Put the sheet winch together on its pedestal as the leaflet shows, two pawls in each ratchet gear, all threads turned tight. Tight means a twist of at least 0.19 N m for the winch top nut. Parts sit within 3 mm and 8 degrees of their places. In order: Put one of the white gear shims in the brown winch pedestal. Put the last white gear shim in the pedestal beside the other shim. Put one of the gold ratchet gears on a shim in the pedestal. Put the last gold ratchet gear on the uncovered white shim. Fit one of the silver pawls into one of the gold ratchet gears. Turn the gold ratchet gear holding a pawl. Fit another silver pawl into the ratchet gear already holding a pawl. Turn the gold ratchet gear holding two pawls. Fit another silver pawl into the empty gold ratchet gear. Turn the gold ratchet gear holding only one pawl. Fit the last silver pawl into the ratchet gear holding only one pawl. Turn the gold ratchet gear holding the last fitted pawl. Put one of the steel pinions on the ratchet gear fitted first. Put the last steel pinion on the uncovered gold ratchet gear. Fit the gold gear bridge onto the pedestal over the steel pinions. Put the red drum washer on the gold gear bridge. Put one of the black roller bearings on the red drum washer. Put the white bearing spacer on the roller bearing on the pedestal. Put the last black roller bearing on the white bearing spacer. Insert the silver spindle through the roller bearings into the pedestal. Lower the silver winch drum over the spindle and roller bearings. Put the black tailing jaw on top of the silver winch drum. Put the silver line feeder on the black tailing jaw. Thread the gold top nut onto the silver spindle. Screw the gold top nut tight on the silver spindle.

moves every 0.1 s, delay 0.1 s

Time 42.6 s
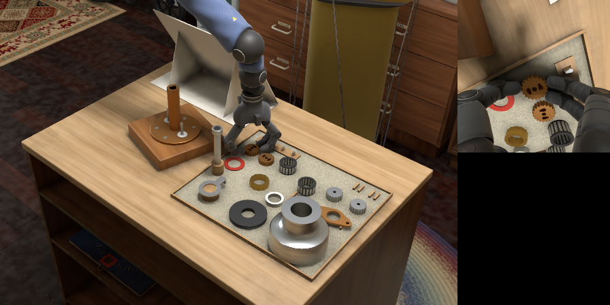C538 R517791617502600495594500535037t500469659i515529660m485528660e439648672

Rt500503498i500499499m500500499
Rt500506496i500497497m500497497
Rt500508497i500494498m500494498
Rm500495498
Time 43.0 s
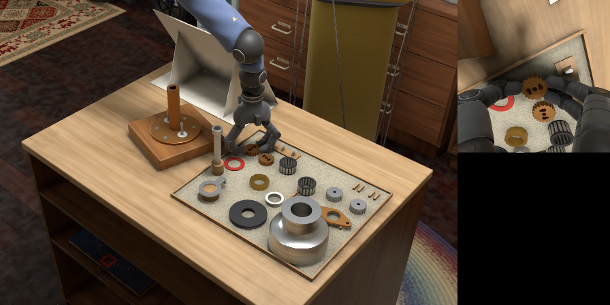C538 R517791617502600495594500535037t500470658i515529660m485529660e439648672

Ri500493498m500494498
R501499500
R500496501
R498487503e497490504
R495478506500499500500e493484509
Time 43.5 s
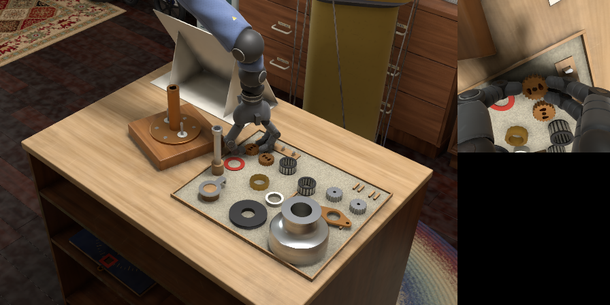C538 R516788618502600495594500535037t500470658i515529660m485529660e438647673

R488469511500498500500e484479520
R480464517500497500500e478477530
R474462522500496500500e476476537
R471463524500496500500e475478543
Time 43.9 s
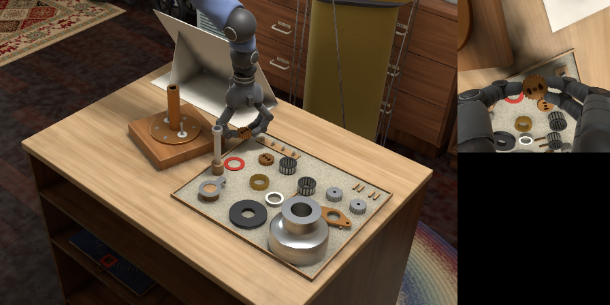C538 R508774624502600495592500539037t500470658i515529660m485529660e430637685

R469463524501496500500e477480544
R469461522501496500500e478481547
R470460520501495500500e481481546
R470461521501495501500e482485548
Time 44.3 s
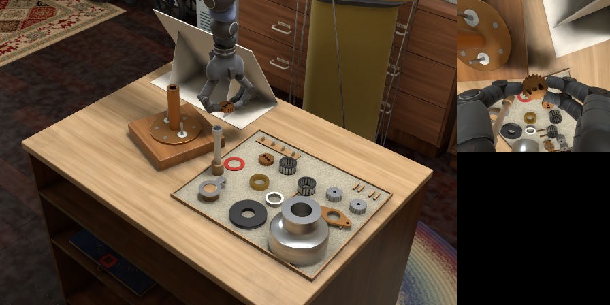C538 R494758634503600495589499545037t500470658i515529660m485529660e420629705

R470458518501495501500e484485547
R469461517501495501500e487488545
R466466516501494500500e488492547
R461474515501493500500e489499548
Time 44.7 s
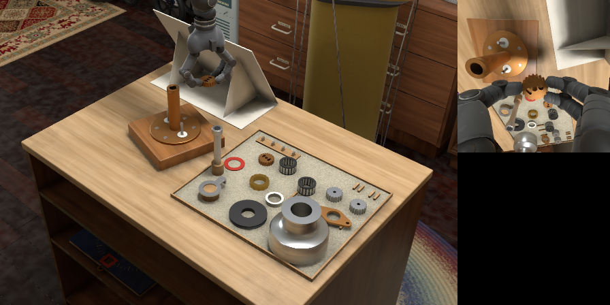C538 R480741642503600495585500552037t500470658i515529660m485529660e414624726

R455484512501491501500e491504543
R452495507501489501500e494506534
R456509499501489501500
R465522494501491501500
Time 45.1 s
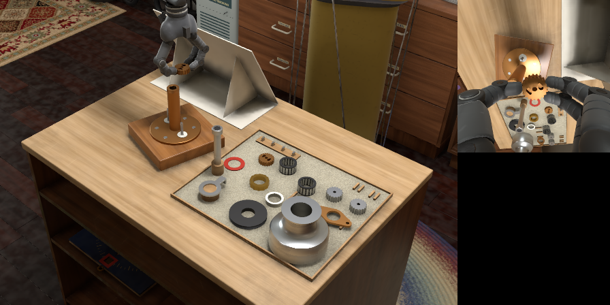C538 R461739644504600496577499564037t500470658i515529660m485529660e411626740

R478535493500493501500
R488545494
R495547497499498501500e501511489
R499544500e502510488
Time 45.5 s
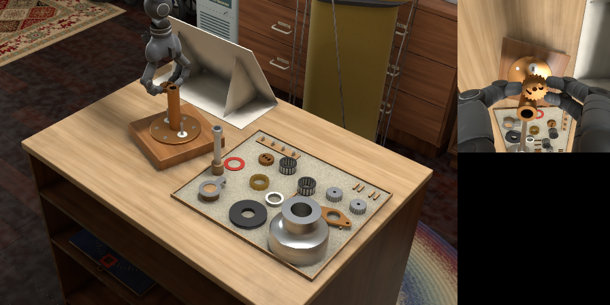C538 R453756642504600497572499570037t500470658i515529660m485529660e411631736

R501532501e501509493
R501519501e500511499
R502508500
R502503501
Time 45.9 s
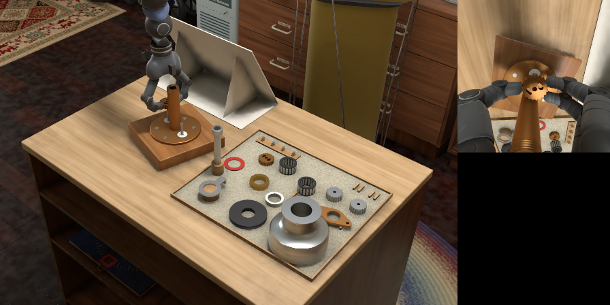C538 R453766642504600496572500570037t500470658i515529660m485529660e411634734

hold
hold
hold
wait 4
R501503501
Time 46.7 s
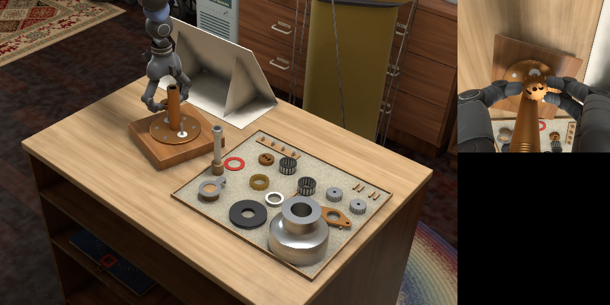C538 R453766642504600496572500570037t500470658i515529660m485529660e411634734

R501506501
R501506501
R501503500
R501501500
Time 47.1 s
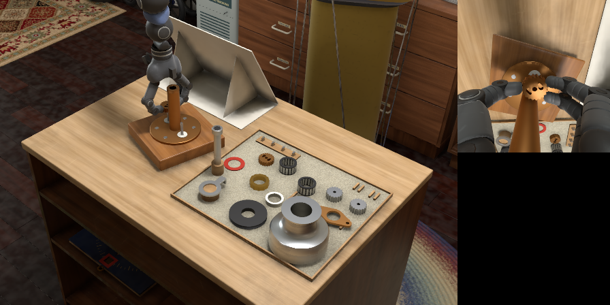C538 R453768642504600496572500570037t500470658i515529660m485529660e411635733

R502501501
R502502501
hold
hold
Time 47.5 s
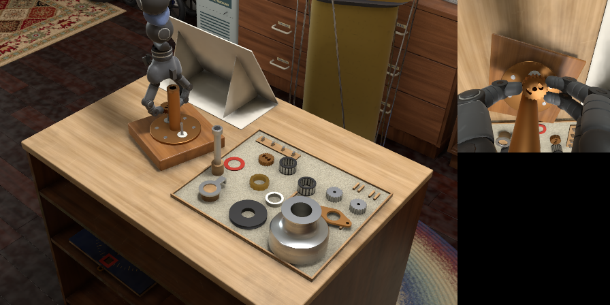C538 R453769642504600496572500570037t500470658i515529660m485529660e412635733

R501500501
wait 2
R501508501499500499500e499508504
R501516501498500498500
R501521502497500497500
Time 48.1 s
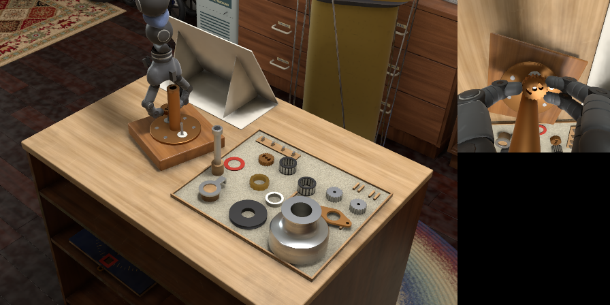C538 R453773642505600495572500570037t500470658i515529660m485529660e411638734

R501520501497500497500
R501514501
R501506501
R501501501499500500500
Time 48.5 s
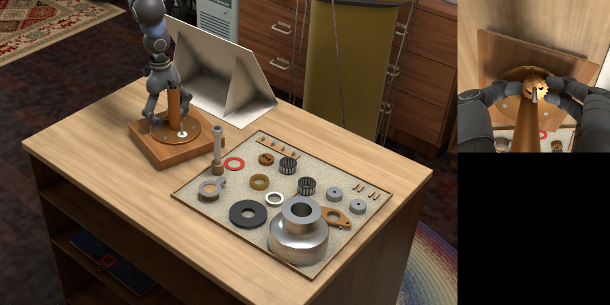C538 R453779642508599493572499570037t500470658i515529660m485529660e411640735

hold
R501501501
hold
Rt500506498i500495498m500496499
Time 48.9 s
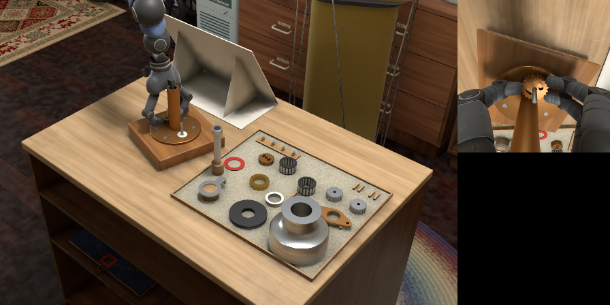C538 R453779642508599492572500570037t500470658i515529660m485529660e411640735

Rt500502500i500498500m500499500
Rt500499500i500501500m500501500
Rt500498500i500502500m500502500
Rt500497500i500503500m500503499
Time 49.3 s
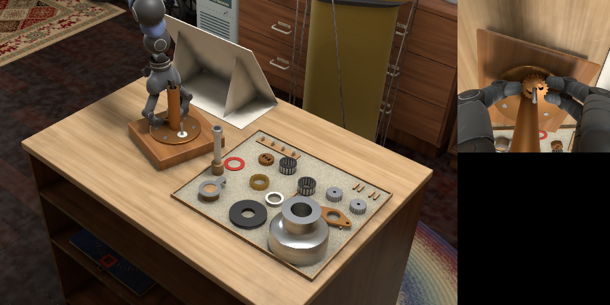C538 R453779642508599492572500570040t500468659i515530660m485530660e411640735

Rt500497500i500503500
Rm500502500
Ri500502500
hold
R501498500
R501494501
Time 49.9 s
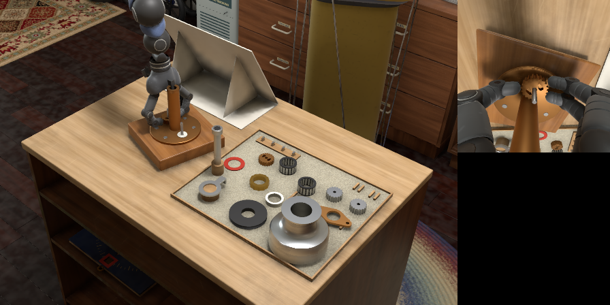C538 R453779642508599492572500570045t500465659i515533660m485533660e411640736

R501485501
R502475501m500501500
R502464500
R503457501
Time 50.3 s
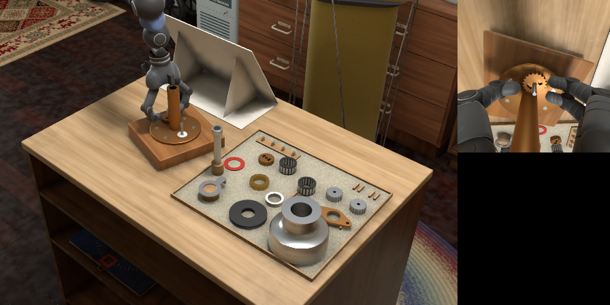C538 R453771642508599492572500570046t500465659i515534660m485533660e410638740

R504451501
R505449502
R512451503
R521459504501500501500
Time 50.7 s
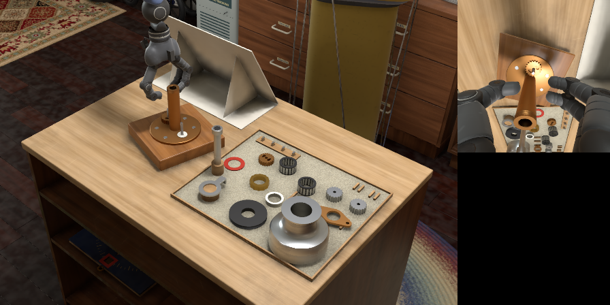C538 R455750642508599491572500570046t500465659i515534660m485534660e410634746

R534473502502500501500e502489486
R545487498502500501500e503488473
R549503493502500501500e507492459
R548516488502499501500
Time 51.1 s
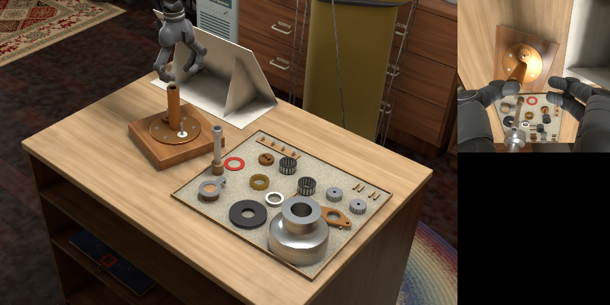C538 R470740643507599492572501569046t500465659i515534660m485534660e411630735

R545525484
R542529482
R540531480500500500500
R540530478500500500500e519508447
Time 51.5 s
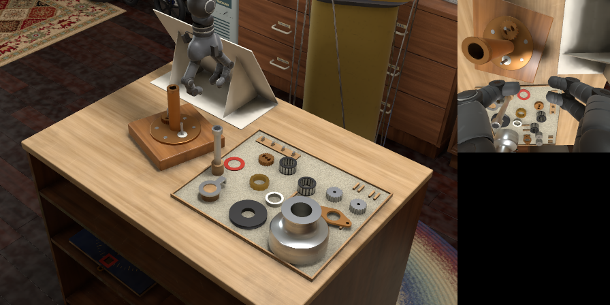C538 R488751635505600495572500570046t500465659i515534660m485534660e417633712

R540529476e521508448
R540528474500500500500
R539527473
R539526472
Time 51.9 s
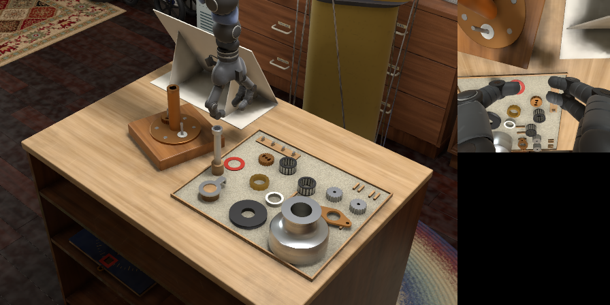C538 R505764624505600496572499570046t500465659i515534660m485534660e427637689

R538526472499500501500e529513454
R537525471
R533523473
R527522479500500500500
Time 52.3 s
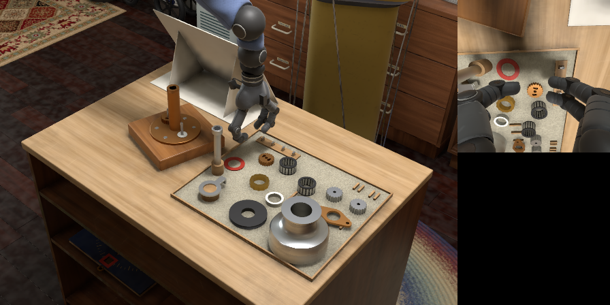C538 R521775611504600496572500570046t500465659i515534660m485534660e441644669

R517517487
R509511494
R504505499
R502501500
